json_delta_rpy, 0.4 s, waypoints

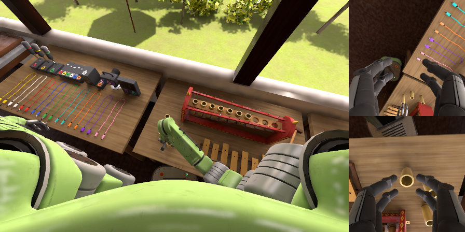R 317 36 120, -1 0 -100, 33 94 -1, 39, tips 18 -28 147, 18 28 146, -18 28 147, -18 -28 147. L 260 600 386, 0 0 -100, 99 15 0, 64, tips 18 40 147, 18 -39 146, -18 -39 146, -18 40 146. Base. Head 0 63. Camera 95 3 926, 45 0 -89, 0 -100 0

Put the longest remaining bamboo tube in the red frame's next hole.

{"right": {"position": {"x": 0.5, "y": 0.1, "z": -12.1}, "grip": 0.26, "thumb": {"thumb_x": 0.0, "thumb_y": 4.0, "thumb_z": 0.0}, "index": {"index_x": 0.0, "index_y": -3.5, "index_z": 0.0}, "middle": {"middle_x": 0.0, "middle_y": -4.5, "middle_z": 0.0}, "ring": {"ring_x": 0.0, "ring_y": 5.0, "ring_z": 0.0}}, "left": {"rotation": {"roll": 0.1, "pitch": 0.0, "yaw": 0.0}, "thumb": {"thumb_x": 0.0, "thumb_y": 0.5, "thumb_z": 0.3}, "index": {"index_x": 0.0, "index_y": 0.0, "index_z": 0.4}, "middle": {"middle_x": 0.0, "middle_y": 0.0, "middle_z": 0.4}, "ring": {"ring_x": 0.0, "ring_y": 0.0, "ring_z": 0.4}}}
